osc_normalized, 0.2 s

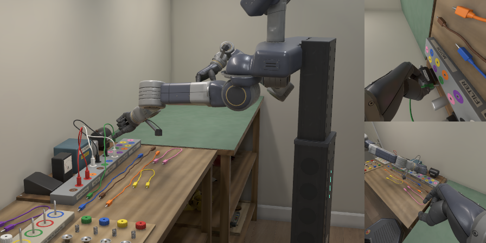R 424 -357 240, -29 50 -82, 87 50 0, 14, tips 15 26 124, 15 66 125, 7 44 74, -10 40 66, -21 39 59. L 703 -57 87, 74 31 -60, -34 94 7, 0, tips 13 -37 124, 16 -57 126, 7 -45 63, -10 -43 56, -22 -42 51. Base. Camera -442 1829 681, 40 -89 -24, -91 -41 0

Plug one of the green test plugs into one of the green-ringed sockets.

[0.000, 0.000, 0.000, 0.000, 0.000, 0.000, 0.71, 0.000, 0.000, 0.000, 0.000, 0.000, 0.000, 0.000, 0.000, 0.000, 0.000, 0.000, 0.000, 0.000, 0.000, 0.000, -0.004, 0.002, -0.007, 0.000, 0.000, 0.000, 1.00, 0.000, 0.000, 0.000, 0.000, 0.000, 0.000, 0.000, 0.000, 0.000, 0.000, 0.000, 0.000, 0.000, 0.000, 0.000, 0.000, 0.000, 0.000]
